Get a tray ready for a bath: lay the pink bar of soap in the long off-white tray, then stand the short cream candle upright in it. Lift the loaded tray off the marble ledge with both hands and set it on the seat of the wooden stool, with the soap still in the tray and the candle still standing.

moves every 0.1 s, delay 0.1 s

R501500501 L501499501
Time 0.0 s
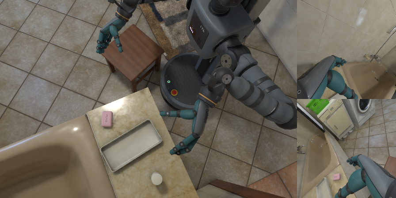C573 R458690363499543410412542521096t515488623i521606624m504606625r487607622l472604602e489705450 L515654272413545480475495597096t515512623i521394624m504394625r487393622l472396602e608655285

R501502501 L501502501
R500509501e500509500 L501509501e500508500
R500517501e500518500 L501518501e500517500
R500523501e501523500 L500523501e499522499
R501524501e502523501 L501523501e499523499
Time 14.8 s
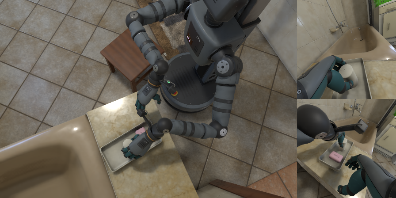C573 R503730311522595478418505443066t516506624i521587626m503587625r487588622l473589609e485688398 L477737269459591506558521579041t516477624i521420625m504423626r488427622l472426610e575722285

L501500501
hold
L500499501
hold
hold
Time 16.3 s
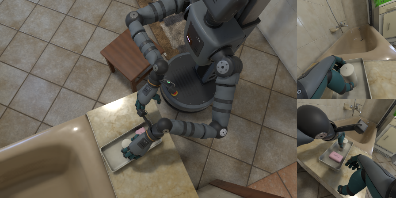C573 R503730311522595478418505443066t516506624i521587626m503587625r487588622l473589609e484688398 L477737269459591506558521579057t516486625i521412626m504416626r488419622l472417610e575722285

Ll501497500
R501500500 L501498501l500497500
R502502494 L503493501500500499500
R503504486 L506485501m500501500
R505506478 L509472500
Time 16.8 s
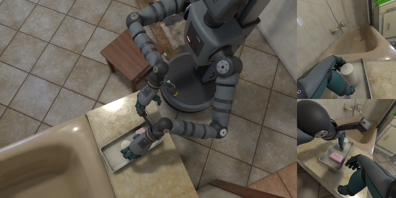C573 R503731308522595478418505443066t516506624i521587626m503587625r487588622l473589609e486688395 L478733269459591506558521579065t515492625i521409625m504414626r488415622l473412610e575720284

R505507473 L507461498499501500500
R505507474 L493463490498505500500i500501500
R505507477 L477474482497509501500i500502500
R504506482 L467491478497511502500i500503500
R502503487 L464506476496510502500i500504500
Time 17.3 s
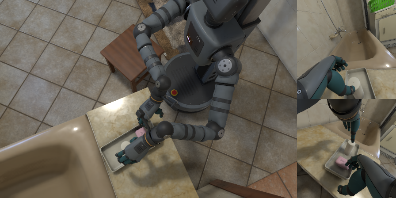C573 R506735294522595478418506443066t516506624i521587626m503587625r487588622l473589609e494691384 L471719262459591507567524571064t515492625i521411625m504415626r488415622l473412610e566714283

R501501494 L466519477496510502500
R501500499 L469528480496509502500i500502500
L475532484496508502500
L481530488496507502500
L486524491497506502500
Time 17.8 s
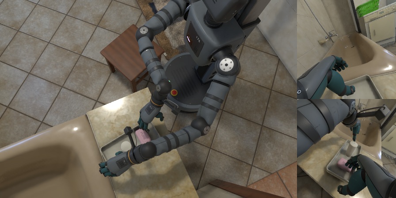C573 R506735292522595478418505443066t516506624i521587626m503587625r487588622l473589609e496691383 L455733251458590509577530556063t515492625i521414625m504415626r488415622l473412610e553714288

L491518494497504501500
L496510497
hold
hold
hold
hold
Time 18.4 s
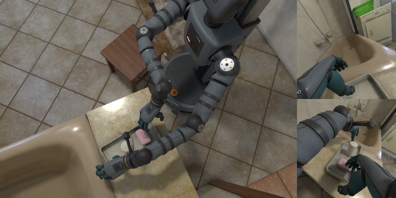C573 R506735292522595478418505443066t516506624i521587626m503587625r487588622l473589609e496691383 L453738249458590508579532553063t515492625i521414625m504415626r488415622l473412610e549713290

hold
hold
R500500500
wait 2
L501499502
hold
R501502502t499507500i500495500m501494500r500495500l500496500 L501502502500500501500t500496500i500506500m500506500r500506500l500504500
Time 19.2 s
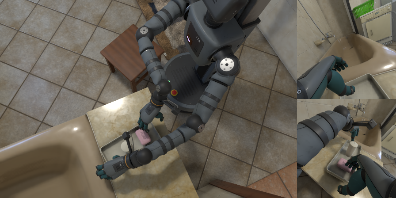C573 R506735292522595478418505443066t516506624i521587626m503587625r487588622l473589609e496691382 L453738249458590508579532553063t515492625i521414625m504415626r488415622l473412610e550714290

R501507502t499512500i500490500m501489500r500489500l500490500 L501506501500501502500t500490500i500511500m500512500r500511500l500509500
R500512501t500513500i500489500m500488500r500488500l500490500 L500509501t500490500i500512500m500513500r500512500l500510499
R500514501t500511500i500488500m500488500r500488500l500490500 L500511502t500490500i500512500m500512500r500512500l500509499
R501513501t500510500i500489500m500493500r500489500l500490500e501505500 L501512502t500490500i500505500m500506500r500505500l500509500
R501513501t500502500i500494500m500495500r500494500l500497500e502505498 L501511501t500497500i500505500m500504500r500504500l500505500
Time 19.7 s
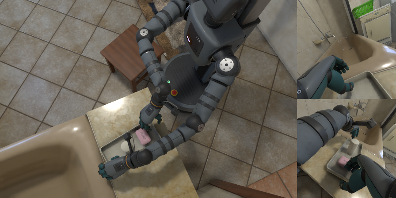C573 R506742292522595478418505443034t515522625i521571626m504571625r487571622l473574610e496694383 L453744249456590509579533552033t515479625i521430626m504431626r488430622l473426609e550716291

R500513501t500503500i500496500m500496500r500496500l500496500e502507498 L500510502t500496500r500502500l500504500
R500514501m500499500e502508499 L501511502t500497499m500502499
R500513501t501508498i500495499m500498499e502509499 L501511502t500491498i500504499m500502499
R501515502t501514497i500493498m500496499e503512498 L501511502t500498500i500501500m500500499
R500512503t500500501i500501500m500499500e502510499 L501508501i500499500m500499500
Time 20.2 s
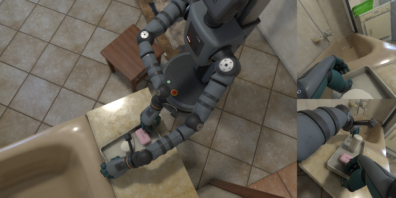C573 R506749292521595478419505442019t516531623i521564625m504566625r487568622l476570609e497698382 L453750249456590509579533552022t515471624i521434625m504434625r488432622l473430609e549718292

R499507503t499495502l496500500e501507500 L501503501
Li500499500
Rt500497500l494500500 L500500502500500500500
Rm500502501 Lt499502500
R498500503l493500500
R498492503 Lt500503500
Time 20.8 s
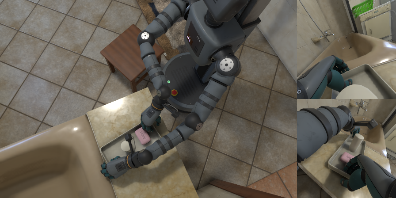C573 R506749292520595478419504442026t515526625i521567625m504567625r487567622l476570609e497699382 L453751249456589509578533552025t515472624i521433625m504433625r488432622l473430609e549718292

R498482502 L501500501
R500473501m500500499l494499500
R501473501l499499500 Lt499503501
R501478501m500499500l503500500 L501500502
R501486501l503500500
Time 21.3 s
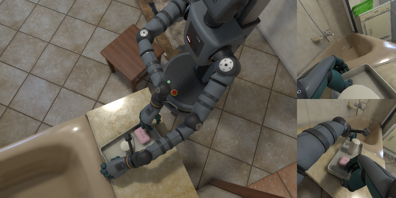C573 R506739292521595478418505443027t515526624i521567625m504568625r487567622l469570609e496694383 L452751249456589509578533552025t515473624i521433625m504433625r488432622l473430609e549718292

R501494501l503500500
hold
Lt499504500
hold
R501502501497500502500t500505500i500495500m500495500r500495500l500495500
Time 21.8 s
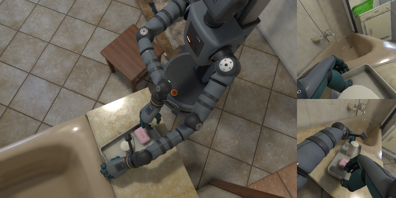C573 R506736292522595478418505443026t515526624i521567625m504567626r487567622l473570609e496693382 L452751249456589509578533552026t515473624i521433625m504433625r488432622l473430609e549718292

R503508500493500505500 Lt499504501
R504513500491500506500t500501500i500499500m500499500 L502500502
R505516500492500506500t500506499i500497499m500498499
R504518500494500504500t500502500i500499500m500499500e501519502
R502519500t500504499i500497500m500498500e503520501
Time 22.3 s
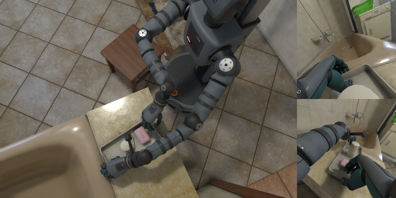C573 R507743291513593465419490443015t515533624i521562625m504562625r487563622l473565609e495700385 L452751249456589509578533552026t515473624i521433625m504433625r488432622l473430609e549718292

R500519501t501509497i500495499m500497499e503517501
R500516501t500499500i501500500m500499500e504514499
R500510501i500502500m500501500e503511500
R501504501
Rm500501500
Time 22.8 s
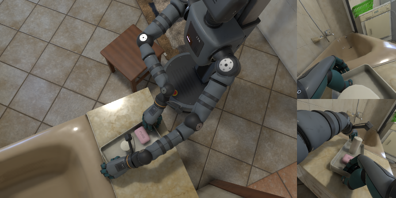C573 R507751291513593465419489443014t515533624i521562625m504562625r487563622l473565609e496706385 L452751249456589509578533552026t515473624i521433625m504433625r488432622l473430609e549718292

Rl499499500 Lt499504501
hold
Rt500504500i500496500m500495500r500494500l499496500 Lt500496500i500505500m500505500r500505500l500505500
Rl500495500 Lt500495500
Ri500496500m500495500r500494500l500495500 Lt500495500i500505500m500505500r500505500l500505500
Rt500504500i500496500m500495500r500494500l499495500 Lt500496500i500505500m500505500r500505500l500505500
Ri500496500m500495500r500494500l499496500 Lt499496500i500505500m500505500r500505500l500505500
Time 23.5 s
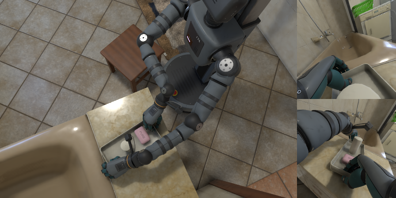C573 R507751291513593465419489443006t515536624i521558625m504556626r487555622l473559609e496706385 L452751249456590509578533552014t516468625i521439625m504439625r488438622l472437609e549718292

Rt500503500i500495500m500499500l499495500 Lt499496500i500505500m500505500r500505500l500505500
Rt500504500i500495500r500500499l499495500 Lt499495500i500505500m500505500r500505500l500505500
Rt500502501i500499500 Lt500495500i500505500m500505500r500505500l500505500
Rt501514495i499492497m500495498r501496498l499496500 Lt500495500m500505500r500505500l500505500
Rt504529485i499483492m500490496r501496498 Lt500495500i500501500m500501500r500504500l500504500
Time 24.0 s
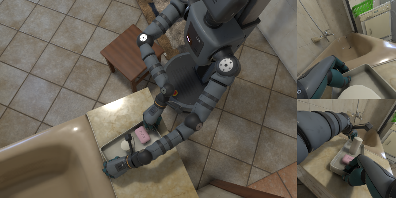C573 R507751291512593465419489443000t515540625i521554626m504554625r487553621l474553609e496706385 L452751249456589509578533552001t515461625i521445626m504446626r488446622l472444609e549718292

Rt506539475i498477488m501487494r501495498l498498500 Lt501492497i499506498m501502499r500506500l501505500
Rt506538476m501489494 Lt503476489i499514494m501506496r500504498l501502499
Rt505539476i495478488m501489494 Lt505463478i498522489m501511494r501507497l502503499
Rt505538477l498498500 Lt506461476i498523489m501511494r501508496l501503499
R500497501i497477488 L501496501i497523488m501511494r501507497l501503499
R500492501 L501491501t505462477
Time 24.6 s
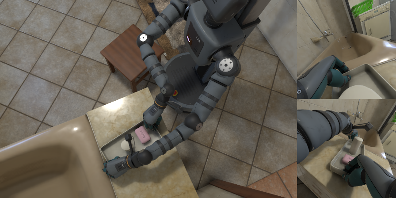C573 R507751291512593466419490442000t516541624i522553625m504552625r488552621l474552610e496706385 L452751249457590509579533552000t516459624i522446626m505447625r487449622l472446610e549718292

R500487501 L501486501r502507497l501503499
R500483501l499497499 L501482502
R500483501 L501482501
R500485501 L501484501
R500489501 L501489501
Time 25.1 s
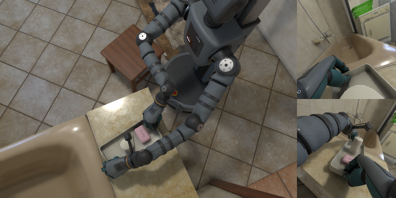C573 R507744291513593465419489442000t515541624i521553625m504552625r488552621l473551610e495703385 L452744249456590509579533552000t516459624i522447625m506448625r487449622l472447609e550716291

L501494502500499501500
hold
Lr501508496l502504499
hold
R497499505 L499498504
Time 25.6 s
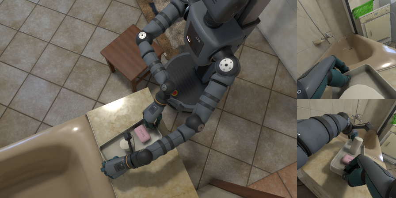C573 R507742291513593465419490442000t515541624i521553625m504552625r488552621l473551609e495702385 L452743249456589509579534552000t516459624i522447625m506448625r487449622l473447610e550716291

R493498511 L494498510
R487497518 L489497518500498500500
R482497526e482497524 L484496525
R478497534500500500500 L481496532500498501500
R475497540500499500500t506539477i498478489m501489495l500497499 L479496538500497501500
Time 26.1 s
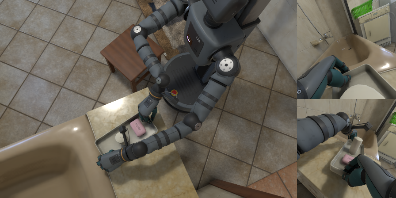C573 R499742302513593465419489442000t515541624i521552625m504552625r488552621l473551610e487702396 L445742260456589508578534553000t516459624i522447625m506448625r487449622l473447610e546718294

R475497544500498500500 L479497542
R476497547e483498548 L480496544501497500500i497522489m499510495r502509496
R479496548500499499500e486495552 L483496545501496500500
R481496549500498499500e491496554 L486496546e488505515
R483496550500498500500e496496555 L489496546500497501500
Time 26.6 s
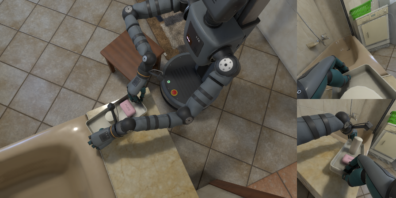C573 R487740328515593466422490439000t515541624i521552625m505552625r488552621l474551610e478701424 L434741283456590507576533556000t515459624i521447626m504448625r487449622l472447610e540721301

R485496551500498500500e501495556 L491496547500496501500
R488497552500498500500e506493558 L493497548501496500500
R490497552500498500500 L495497548501496500500m501509496r503510495l502504498
R492497552500498500500 L498497548500496500500
R495498552500498499500 L500498548500497500500
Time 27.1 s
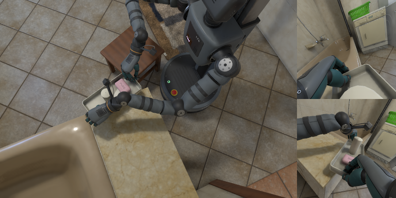C573 R480739357516593466425489435000t515540624i521552625m505552625r488552621l474551610e483697456 L430739309455589504573533560000t515459624i521447626m504448625r488449622l472447610e534726312

R497499552500498499500t507539477i498479489l501496499 L502499548500497500500t504463478m501509495r501509495
R499500552500497500500 L505500548501496500500
R501500552500497500500 L507500548501496501500
R503499551500498500500 L508500548500496501500e493503524
R504499551500498500500 L510500547500496500500e492498520
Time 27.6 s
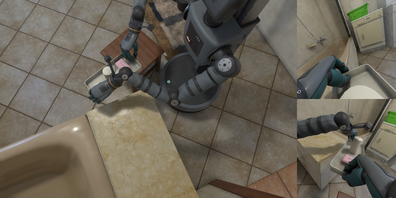C573 R480740386518593467428489431000t516540624i521552625m505552625r488552621l474551610e505693484 L432740336455589502569534564000t515459624i521447625m505448625r487449622l472447609e530729325

R506500551500498500500 L512499547e490493515
R507500551500498500500 L513499548501497500500e488488512
R509499551500498500500 L515500548501496500500e486485513
R510499551500498500500 L516500547500496500500e486483516
R511499551500498499500e548501507 L518499547501497500500e486482520
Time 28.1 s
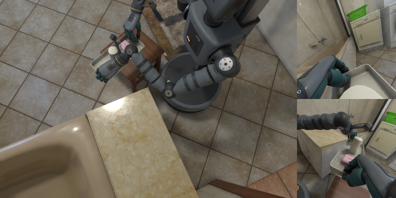C573 R484740415519593469432489428000t516540624i521552625m505552625r488552621l474551610e535687496 L439740363455589499566534567000t515459624i521447625m505448625r487449622l472447609e524723332

R511504547500498500500 L518504544501497500500e488483521
R510514540499498500500 L516515538500497499500e491486521
R507525528500498500500 L512526526500497499500e494491518
R502533513500498500500r500498499l501496498 L507534511501497500500e501503511
R499535503 L503535501501497500500e506512507
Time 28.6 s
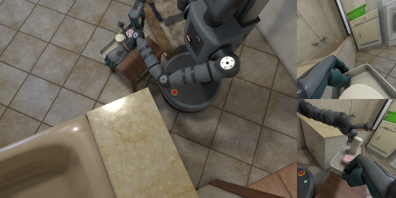C573 R489751433521593469435489424000t516540624i521552625m505552625r488552621l474550610e548690497 L446751379455589497563534570000t515459624i521447626m505448625r487449622l472447609e520719341

R499532500 L502532499e506513507
R500525500500500500500 L502525500e505510506
R500517500 L502518500
R500510499 L502512499501498500500
R500503499
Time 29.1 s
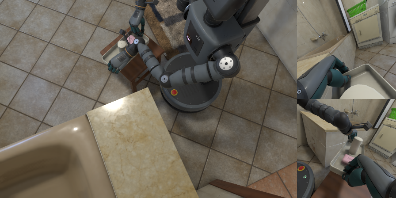C573 R488764434521593469436489424000t516540624i521552625m505552625r487552621l474550609e543693497 L447764379455589497562534571000t515459624i521447626m505448625r487449622l472447609e523724343

L501500500
hold
R500499499
hold
R500498499
R500499499 L501500500
R500504499e498505500 L501505500r502510495e500505502
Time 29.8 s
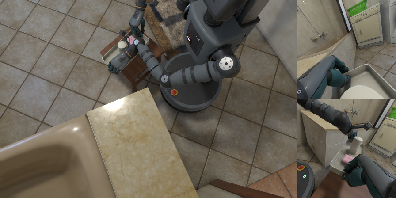C573 R488764434521593469436489423000t516540624i521552625m505552625r487552621l474550609e542693497 L447764379455589497562534571000t515459624i521447626m505448625r487449622l472447609e523724343

R500510499e499512500 L501511500e500512502
R500515499e499518500 L501517500e500518502
R500520499e499522500 L501521500e500521502
R500525499e497524500 L501525500e501524503
R500525499e496523500 L501525500e502524504
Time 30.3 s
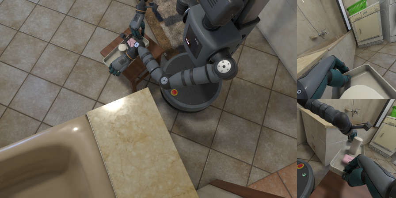C573 R488774434521593469436489423000t516540624i521552625m505552625r487552621l474550609e542703497 L447774379455589497562534571000t515459624i521447626m505448625r488449622l472447609e523734343

R500521499e498521500 L501522500e501522503
R500518499e499521500 L501520500e500521502
R500519499e499522500 L501521500e500522502
R501520499e500523500 L501521500e501522502
R500519499e500522500 L501519500e501522502
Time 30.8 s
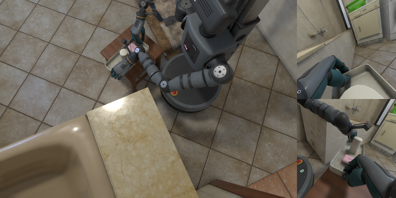C573 R488787434521593469437489423000t516540624i521552625m505552625r487552621l474550609e541715497 L447787379455589497562534571000t515459624i521447626m505448625r488449622l472447609e523746343

R500518499e499521500 L501519500e500521502
R500520499e499522500 L501522500e500522502
R501521499i498480490l502496498e499522500 L501522500e501523502
R500520499e499522500 L501521500e501523502
R500518499e500522500 L501518500e500522501
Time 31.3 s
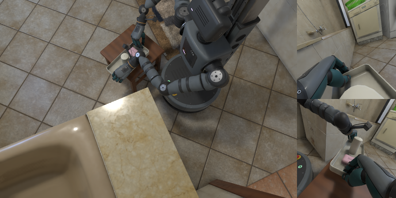C573 R488799434521593469436489424000t516540624i521552625m505552625r487552621l474550609e541728497 L446799379455589497562534571000t515459624i521447626m505448625r488449622l472447609e523759343

R500513499e502521500 L501514500t504464479i498521489r502510494l503505498e499519500
R501507499e502513500 L501508500e500512501
R500501499
Li498521490r501508495l502504498
hold
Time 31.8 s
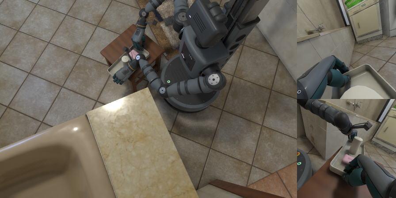C573 R488805434521593469436489424000t516540624i520552625m505552625r487552621l474550609e542733497 L446804379455589497562534571000t516459624i521447625m505448625r489449621l473447609e523764343

hold
hold
L501500500
R500499499 L501501500
R500500499 L501501500
R500501499e499503500 L501502499e500503501
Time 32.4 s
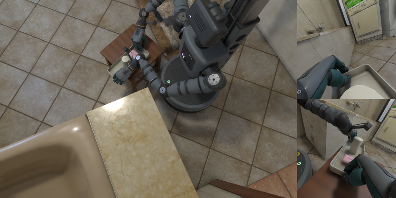C573 R488805434522593469436489424000t516540624i520552625m505552625r487552621l474550609e542733497 L446805379455589497562534571000t515459624i521447626m505448625r489448621l473446609e523764343

R499501499l501497498e499505500 L501502499e500504501
R499501499e499505500 L501502500e500504502
R500502500e499504500 L501503500e501504502
R500503500e499504500 L501504500e500504503
R500503499e499504500 L501503500r500507496e501505502
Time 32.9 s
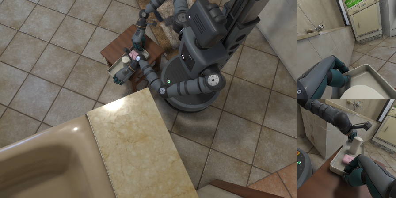C573 R488807434522593469436489424000t516540624i520552625m505552625r487552621l474551609e542736497 L447807379455589497562533571000t515459624i521447626m505447625r489448621l473446609e523766343

R500503499e499505500 L501503500e500504502
R500503499e499505500 L501504500e501505502
R500503499e499505500 L501504500i499522489m500510495r502509496e500505502
R501498500500500500500r501498500l499498499e499499500 L501497500e499498501
L501496500500499500500e500496501
